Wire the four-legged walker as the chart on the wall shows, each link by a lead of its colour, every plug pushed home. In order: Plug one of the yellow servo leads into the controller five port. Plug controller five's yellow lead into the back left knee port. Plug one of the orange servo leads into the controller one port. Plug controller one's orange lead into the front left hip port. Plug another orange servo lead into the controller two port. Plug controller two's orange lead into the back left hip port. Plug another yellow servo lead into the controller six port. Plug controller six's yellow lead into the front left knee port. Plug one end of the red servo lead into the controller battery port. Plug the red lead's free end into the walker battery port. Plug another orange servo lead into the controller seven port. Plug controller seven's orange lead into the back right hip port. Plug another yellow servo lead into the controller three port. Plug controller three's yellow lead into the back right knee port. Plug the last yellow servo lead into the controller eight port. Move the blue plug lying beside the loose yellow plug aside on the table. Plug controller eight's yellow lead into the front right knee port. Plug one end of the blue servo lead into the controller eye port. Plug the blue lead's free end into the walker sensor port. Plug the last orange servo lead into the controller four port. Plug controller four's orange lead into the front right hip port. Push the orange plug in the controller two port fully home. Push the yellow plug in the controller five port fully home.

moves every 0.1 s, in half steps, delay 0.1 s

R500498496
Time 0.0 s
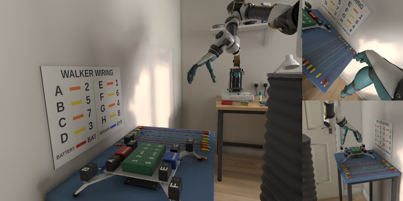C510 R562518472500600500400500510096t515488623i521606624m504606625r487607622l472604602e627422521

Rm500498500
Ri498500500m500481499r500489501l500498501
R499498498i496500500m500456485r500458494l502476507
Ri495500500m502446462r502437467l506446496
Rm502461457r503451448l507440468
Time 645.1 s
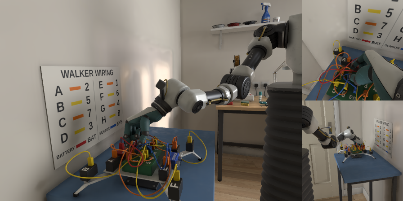C510 R482560376482584450406500534001t515535625i516558626m507545563r490542556l478542551e585522433

hold
Rt503526490i504475489r500500501
Rt504533484i506468483
Rt504534483i506467482r500501500
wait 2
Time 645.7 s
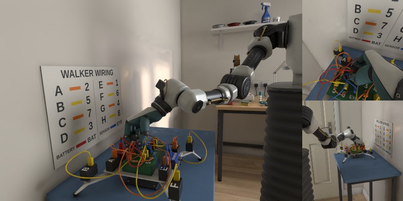C510 R482560376482584450406500534000t515536624i516557626m507545563r490543556l478542551e585522433

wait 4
R504498500
R504500500502498501500
R504504500
R504506500500496500500
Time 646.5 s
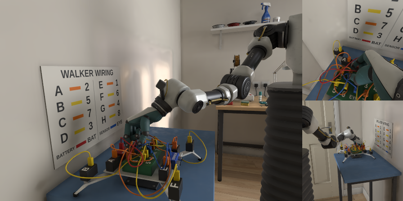C510 R482560376482585450406499534000t515537624i516558626m507545563r490543556l478542551e585522433

hold
hold
R504508500
R504510500501498498500
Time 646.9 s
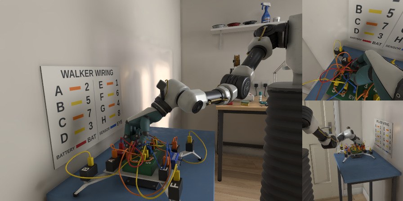C510 R482560376482584449405499532000t515537624i516558626m507545563r490543556l478542551e585522433

R504512500501496498500
R504516502
hold
hold
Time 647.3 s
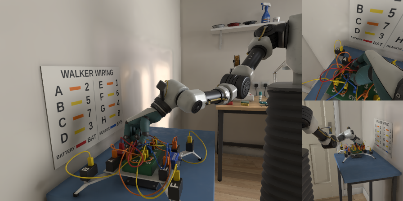C510 R482560376483584449405499531000t515537624i516558626m507545563r490543556l478542551e584522433

hold
R506514501501498498500
R506516501
R506518501503496499500
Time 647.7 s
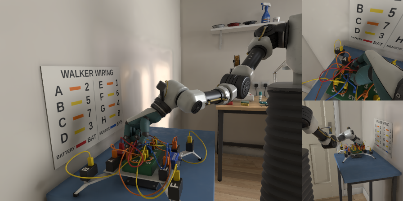C510 R482561376483584449405499530000t515537624i516558626m507545563r490543556l478542551e584522433

R506520501
R506522501501498498500
hold
hold
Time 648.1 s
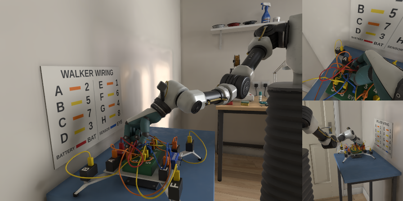C510 R482561376483584448404498528000t516537624i516558626m507545563r490543556l478542551e584522434

hold
R504510500
R504502500
R503500499
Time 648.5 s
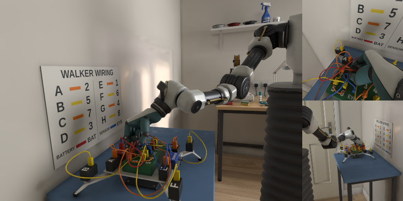C510 R482561376484584449404499529000t515537624i516558626m507545563r490543556l478542551e584522434

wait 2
Rt504533484
R502500501t503525489i505475488m500500502r500499502l500499501
Rt501509497i501491496m500499505r500499503l501499503
Rt500498500i500502500m500497508r500498508l501498507
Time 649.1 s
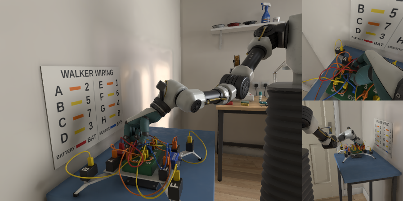C510 R482560376484584449404499528000t515536624i516557626m507545564r490542557l478541551e584522434

R504492502t500497500i500504500m499499509r500498508l500499504
R505482504t500497500m499500507r500499506
R506464507500508500500i499502500m499502506r500500504l500500502
R509450509501514498500i499500500r500500503
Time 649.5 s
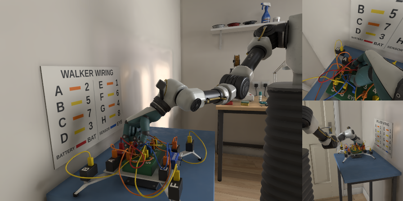C510 R482559376484585449404500529005t515532624i516561625m506543574r490540565l478540556e584522434

R514442504m500500501r500500501
R519448496m500500499r500500499l501500501
R527462484
R536480474m500500499
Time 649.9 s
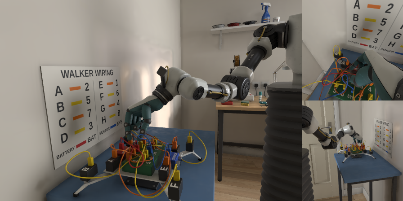C510 R484550377482585450406500534006t515532624i515561626m506544576r490540567l478540559e585523434

R537496471500502500500l500499501
R534508473
R521508483
hold
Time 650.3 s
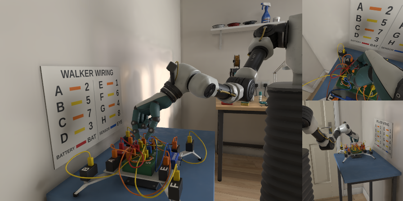C510 R491549372482585451406500535006t515532624i515561626m506544575r490540566l479539560e589525431

hold
hold
R503508499
R503522497499498502500
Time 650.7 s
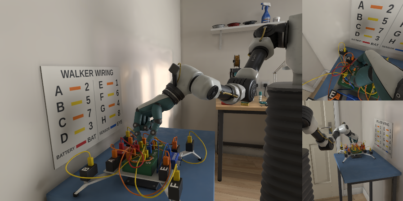C510 R491550371482585450406500535006t515532624i515561626m506544575r490540566l479539560e590525430

R502532495
R502530495
R501522492
R502516490
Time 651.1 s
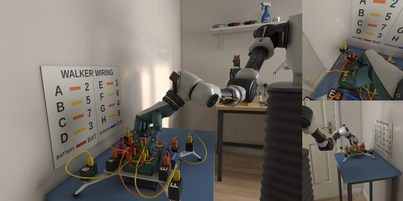C510 R491555370482585450406500534006t515532624i515561626m506544575r490540566l479539560e590525430

R500510489
R500506489
R499504487
R499504488
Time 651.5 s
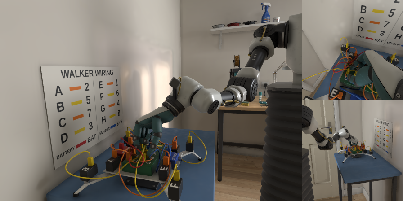C510 R491559368482585450406500534005t515532624i515561626m506544575r490540566l479539560e590523428

R501500492t500501500
hold
hold
hold
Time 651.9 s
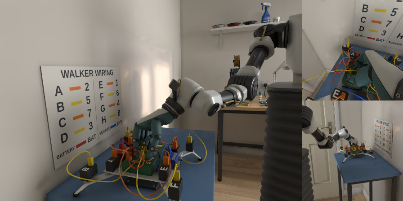C510 R490559366482585450406500534005t514533624i515561626m506544575r490540566l479539560e590522427

R503496499501500503500t501499501
R503498499505500509500m501499499
R505500498506502516500
R505498498505502513500
hold
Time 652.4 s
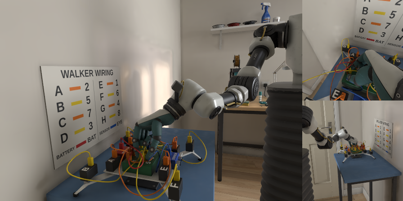C510 R490560366477585452406494535005t514532625i515561626m507543574r490540566l479539560e591523427

Rt502499500
R502498501m499500500
Rm499500501
hold
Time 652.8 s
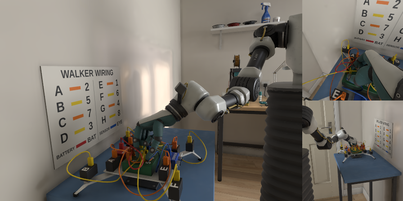C510 R490560366474585453407491535004t515533625i515561626m507543574r490540566l479539560e592524427

Rt500506500i501495500
hold
Rt500501500i501494500
Rt501506498i501493498
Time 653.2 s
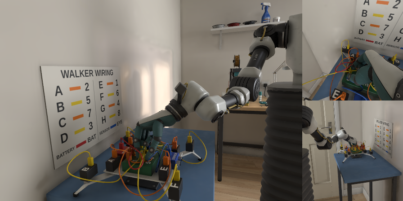C510 R490560366474585453407491535002t515535625i516560626m506543574r490540566l479539560e592524427

Rt501513496i502487496m500500498r500500498l500501498
Rt502519494i503482493m500500497r500500497l501500497
Rt502520494i503482493m500500497r500500497l501501497
Rm500500497r500500497l501501497
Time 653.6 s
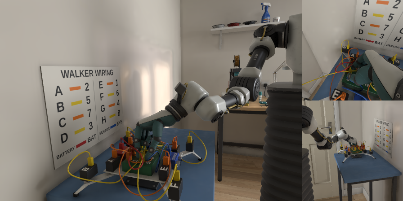C510 R490560366474585453407491535000t515536625i517558626m506543572r490540564l479539557e592524427

Rm500500497r500500497
Ri502481493m500500497r500500497l500500498
hold
Rt502519493m500500497r500501497l500500498
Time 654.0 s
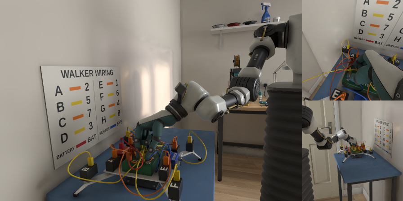C510 R490560366474585453407491535000t515536625i516558626m506543569r490540561l479540555e592524427

R500498500498500495500
R498498499497500492500m500500497r500501497l500501498
R496498500496500489500
R497498501496500489500m500501497r500501498l500501499
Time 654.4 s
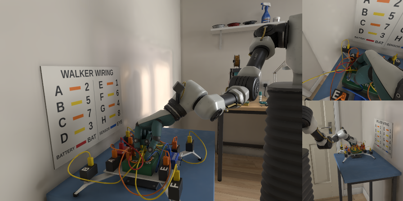C510 R490560366477585452407495535000t515536625i516559626m506544565r490541557l478541552e590522426

hold
R500498500499500497500
hold
hold
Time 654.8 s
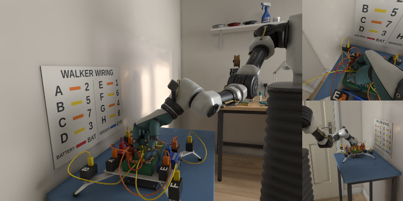C510 R489560366481585451406500535000t515536625i516558626m506545563r490542556l478541551e589521426

hold
Rt503527489i505473488r499501500
Rt504535483i507465482
Ri507465481
hold
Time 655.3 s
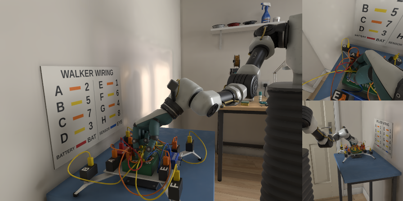C510 R489560366481585451406500535000t515537625i516558626m506545563r490543556l478541551e589521426

Rt505535482
hold
hold
hold
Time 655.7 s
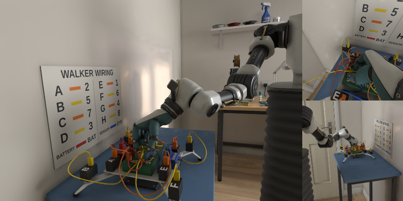C510 R489560366481585451406500535000t515537625i516558626m506545563r490543556l478541551e589521426

hold
R503498499500498500500
R503502499500496500500
R503504499
R504506500
R504506500500498500500
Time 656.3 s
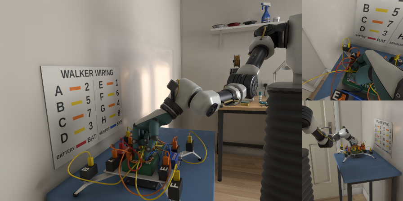C510 R489560366482585450406500534000t515537625i516558626m506545563r490543556l478541551e589521427

hold
hold
R504508500
R504510500502498501500
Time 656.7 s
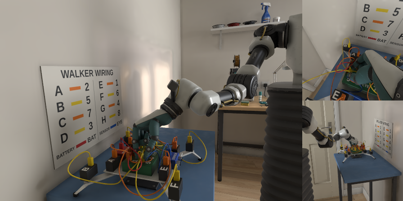C510 R489560366483585450406500533000t515537624i516558626m506545563r490543556l478541551e589521427

R504514500502496501500
R504516500
R504514500501498498500
hold
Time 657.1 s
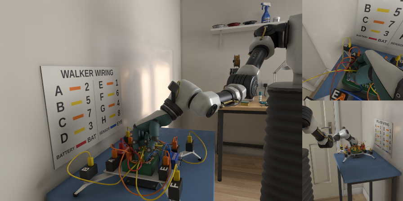C510 R489561366483585450405499531000t516537624i516558626m506545563r490543556l478541551e589521427

hold
R503506499
R502500501
hold
R503500499
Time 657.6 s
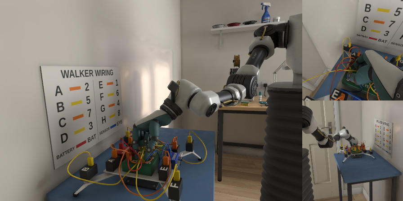C510 R489560366484585450405500531000t516537625i516558626m506545563r490543556l478541551e588521427

hold
hold
R504498500t503532485i506468483
Rt502518493i503481492m500500502r500500503l500500502
R504498500t500502499i500496498m500499507r501497505l501497505
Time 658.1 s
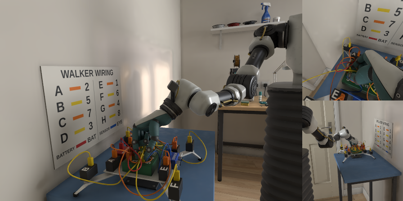C510 R489560366484585450405500531000t515537624i516558626m506545563r490543556l478541551e589521427

R504496500t500496500i500502499m500499506r500498505l500498504
R505488502i500502499
R505478502t500497500m500500503r500500502l500500502
R506462507m500500504r500500502
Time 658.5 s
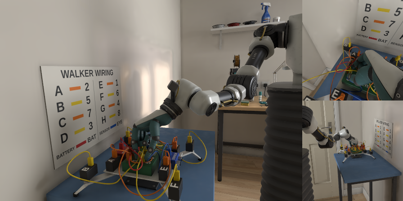C510 R490560366484585450405500531004t515533624i516561625m506544569r490541562l478539556e589522428

R507450510t500499500m500500503r500500502l501500502
R509440515t500501500m500500502r500500502l501500502
R509438515m500500502r500500502
R506454511r500500502
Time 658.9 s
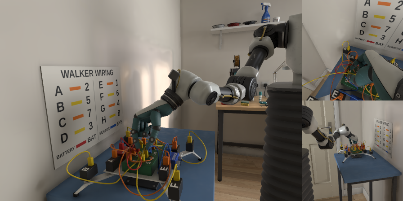C510 R491550369484585450405500531004t515533624i516561625m506543573r490540564l479539559e589524430

Rl500500501
hold
hold
hold
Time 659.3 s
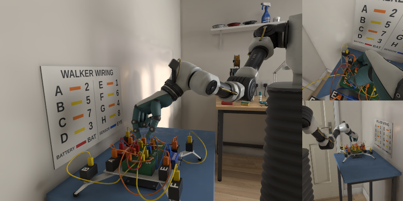C510 R491547369484585450405500531004t515533624i516561625m506543575r490540566l478539560e589523430

R506480507t500487500i499512500
R508462517t500477500i499522500
R513450541
R518448563t501486499i500510500
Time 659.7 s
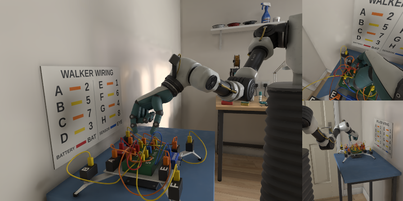C510 R492543372484585450405500531027t514518625i515577626m506543575r490540566l478539560e589524431

R523458582499500497500
R528472591496500494500t500499500
R531484599493500490500
R534490600491500490500
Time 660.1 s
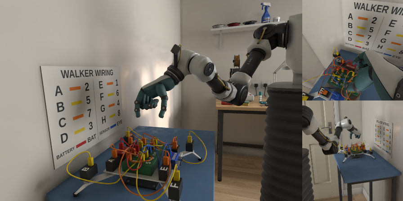C510 R496536388485584448405502531039t515509624i515583626m506543575r490541566l478539560e588530443

R538494598t500501500
R543496596
R548496594504498502500
R554494592506498507500
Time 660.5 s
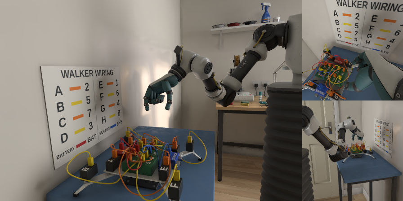C510 R503535408488583446405507531038t515510624i515583626m506543575r490541566l478539560e587535467

R550494584508500508500
R546494575506500507500
R534492557
R525492542502498501500
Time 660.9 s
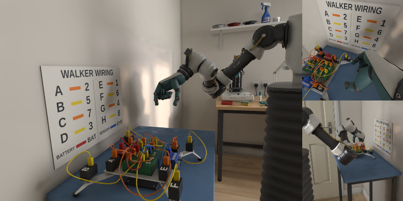C510 R513534424483585449405500531038t515510624i515583626m506543575r490541566l478539560e588529498

R515494524
R510496511
hold
R503498499
